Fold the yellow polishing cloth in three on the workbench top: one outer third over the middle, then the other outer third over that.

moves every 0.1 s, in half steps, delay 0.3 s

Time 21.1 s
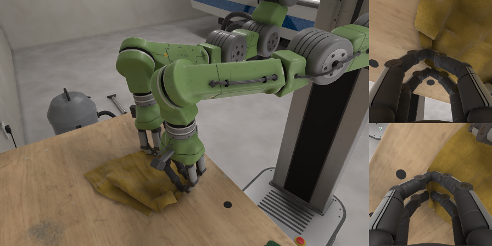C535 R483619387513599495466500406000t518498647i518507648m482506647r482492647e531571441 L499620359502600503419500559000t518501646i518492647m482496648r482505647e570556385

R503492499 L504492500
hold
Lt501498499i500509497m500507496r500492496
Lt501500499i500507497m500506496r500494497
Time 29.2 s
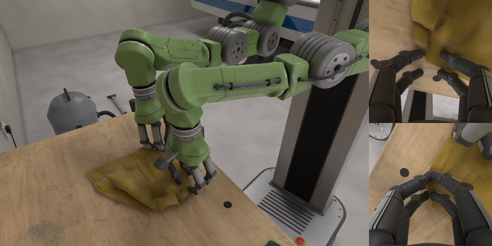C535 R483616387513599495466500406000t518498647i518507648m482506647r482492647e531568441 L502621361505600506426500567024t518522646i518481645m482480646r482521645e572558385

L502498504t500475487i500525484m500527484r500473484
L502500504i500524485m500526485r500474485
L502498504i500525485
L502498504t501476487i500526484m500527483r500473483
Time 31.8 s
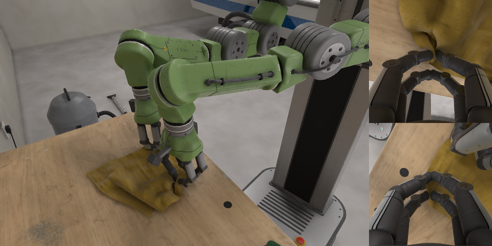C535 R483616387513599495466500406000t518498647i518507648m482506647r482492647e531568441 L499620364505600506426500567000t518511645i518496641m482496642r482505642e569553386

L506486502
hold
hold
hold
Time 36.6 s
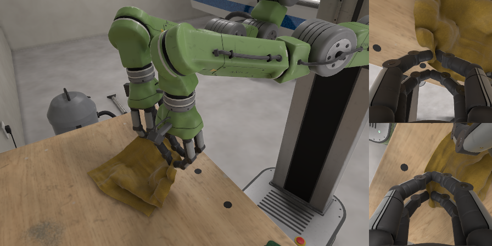C535 R480603385511599492459497409000t518498647i518506648m482506647r482492647e529562440 L496604362495600506415493553000t518511645i518496641m482496642r482505642e571551386

R476428482497524505500e481448485 L474432486501450524500e499502497
R475436484496526507500e484454488 L472436485500448526500
R473438483493526507500e482464487 L471440486500446526500e498504499
R473448483494526506500 L471450486500446526500
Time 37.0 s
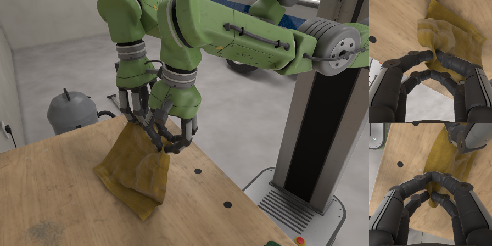C535 R475590382507599488447493416000t518498647i518507648m482506647r482492647e526554438 L490590360481598503406481528000t518511645i518496641m482496642r482505642e572551385

R474450481494526506500 L471452486500448526500
R479464484494522506500 L474466488500456522500
R484474488494518506500 L482474491501464517500
R492484495 L492484495500478512500
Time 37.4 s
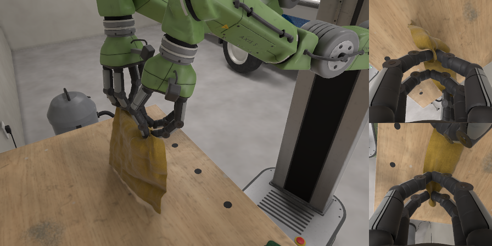C535 R469578378501599484432488427000t518498647i518507648m482506647r482492647e522546436 L483578356464593493407464492000t518511645i518497641m482496642r482505642e572552386

R500492500499504502500
hold
L504498500
hold
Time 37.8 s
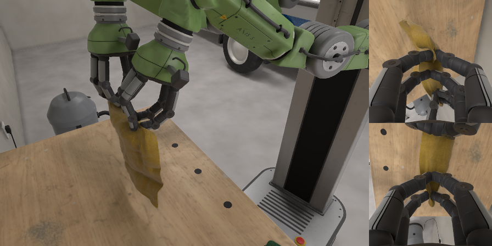C535 R465572375496598481424484437000t518498647i518507648m482506647r482492647e520543434 L478573354456588483417453469000t518511645i518497641m482496642r482505642e571553387

R504498500
L503500499
hold
hold
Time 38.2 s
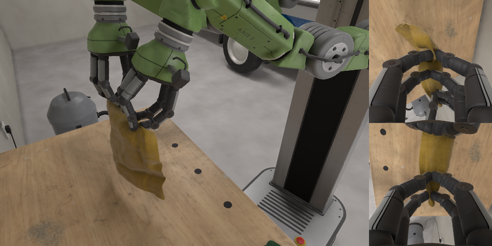C535 R465572375495598481424484437000t518498647i518506648m482506647r482492647e520543434 L478573354456588483418452469000t518511645i518497641m482496642r482505642e571554387

hold
hold
hold
hold
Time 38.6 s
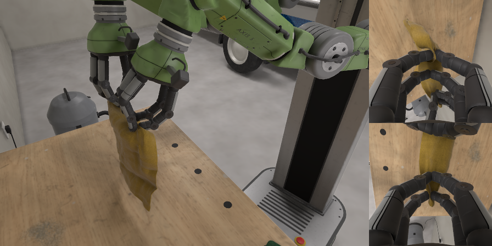C535 R465572375495598481424484437000t518498647i518506648m482506647r482492647e520543434 L478573354456588483418452469000t518511645i518497641m482496642r482505642e571553387

hold
hold
hold
hold
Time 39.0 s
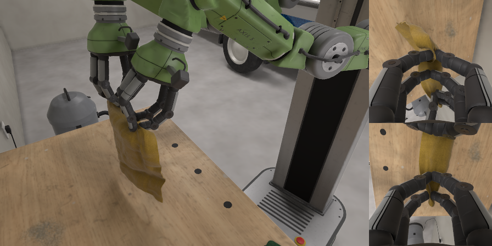C535 R465572375495598481424484437000t518498647i518506648m482506647r482492647e520543434 L478573354456588483418452469000t518511645i518497641m482496642r482505642e571553387

hold
hold
hold
hold
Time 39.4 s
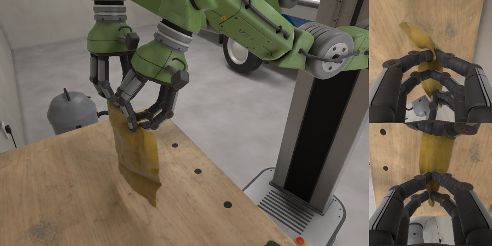C535 R465572375495598481424484437000t518498647i518506648m482506647r482492647e520543434 L478573354456588483418452469000t518511645i518497641m482496642r482505642e571553387

hold
hold
hold
hold
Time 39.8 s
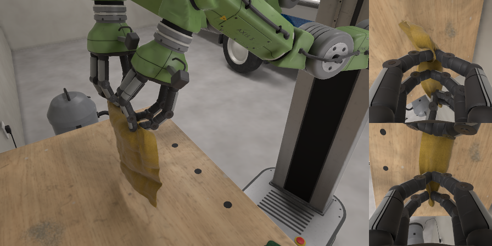C535 R465572375495598481424484437000t518498647i518506648m482506647r482492647e520543434 L478573354456588483418452469000t518511645i518497641m482496642r482505642e571553387

hold
hold
hold
hold
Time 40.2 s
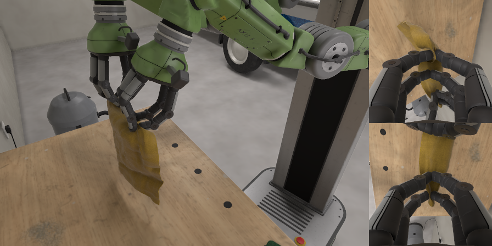C535 R465572375495598481424484437000t518498647i518506648m482506647r482492647e520543434 L478573354456588483418452469000t518511645i518497641m482496642r482505642e571553387

hold
hold
hold
hold
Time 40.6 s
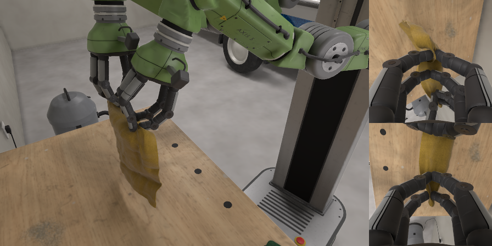C535 R465572375495598481424484437000t518498647i518506648m482506647r482492647e520543434 L478573354456588483418452469000t518511645i518497641m482496642r482505642e571553387

hold
hold
hold
hold
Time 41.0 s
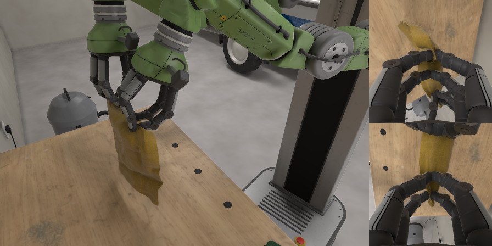C535 R465572375495598481424484437000t518498647i518506648m482506647r482492647e520543434 L478573354456588483418452469000t518511645i518497641m482496642r482505642e571553387

hold
hold
hold
hold
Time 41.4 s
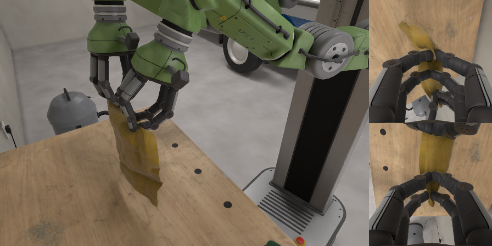C535 R465572375495598481424484437000t518498647i518506648m482506647r482492647e520543434 L478573354456588483418452469000t518511645i518497641m482496642r482505642e571553387

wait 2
R513516506 L511516505
R523532512 L521532511
R537542521 L537542521
R548538528e534546524 L548538526
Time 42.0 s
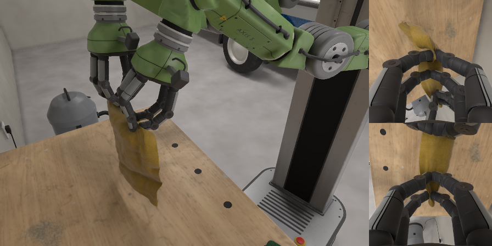C535 R465572375495598481424484437000t518498647i518506648m482506647r482492647e520543434 L478573354456588483418452469000t518511645i518497641m482496642r482505642e571553387

R558536532e543540530 L556538531
R560534533 L560534533501500498500
R558538532 L558536532503502495500
R555540530502498497500 L553538532505502492500
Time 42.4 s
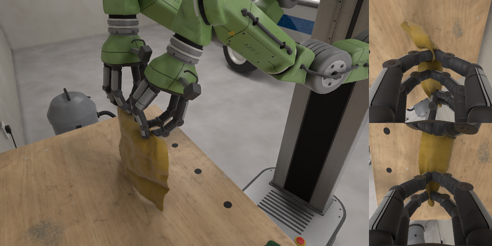C535 R470580379495598481424484437000t518498647i518506648m482506647r482492647e525553437 L484581357456588483418452469000t518511645i518497641m482496642r482505642e575565390

R551542528502496497500 L552542530507502488500
R548544528502496497500 L550544529509504486500
R550546529503496495500 L551544528510504485500
R550546529503496495500 L551542528512506484500
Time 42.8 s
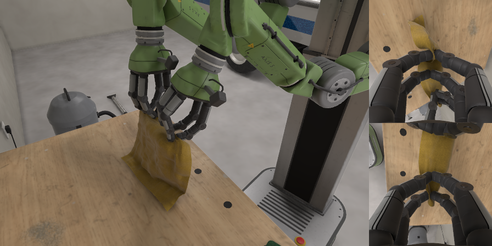C535 R482587385495598481424484437000t518498647i518506648m482506647r482492647e535562444 L495588364457589484416455469000t518511645i518497641m482496642r482505642e582576393

R551546528503496495500 L551544528512506484500
R549546527503496495500 L549546527513506482500
R548546528504494493500 L549546527513506480500
R547548527504494493500 L548544526516506479500
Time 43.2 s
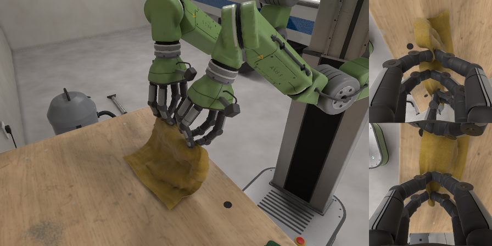C535 R491597391498598482426486434000t518498647i518507648m482506647r482492647e542570450 L505597370466594492412465469000t518511645i518497641m482496642r482505642e588581395

R547548527504494493500 L547546527517506477500
R545548526505494492500 L546546524517506477500
R538540522506496490500 L538538522516506479500
R528528515506500487500 L528528515515500481500
